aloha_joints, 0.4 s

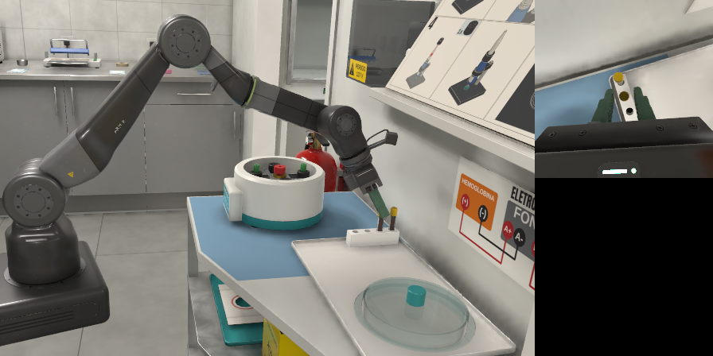R joints 14 50 59 -10 41 -162, 752 -268 89, 45 -23 -86, -45 -89 0, 30. Torso joints 407. Base. Camera -16 -1128 532, 45 83 -32, 88 -46 5
[0.248, 0.876, 1.037, -0.172, 0.711, -2.827, 0.27, 0.407, 0.000, 0.000, 0.000]

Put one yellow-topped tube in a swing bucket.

[0.248, 0.876, 1.036, -0.171, 0.714, -2.828, 0.08, 0.407, 0.000, 0.000, 0.000]
